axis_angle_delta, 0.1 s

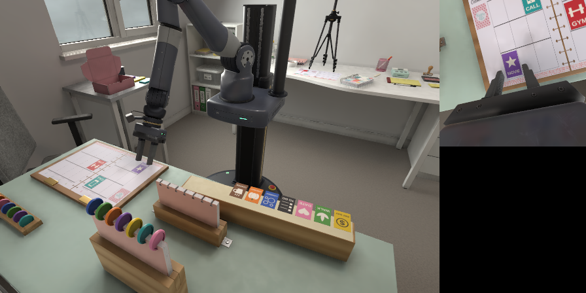R 512 -145 815, 50 -1 -87, 0 -100 0, 42. Base. Camera 977 420 1293, -74 -41 -53, -48 88 -1

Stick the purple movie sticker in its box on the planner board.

position: 0.1 0.0 0.1
base: 0.0 0.0 0.0
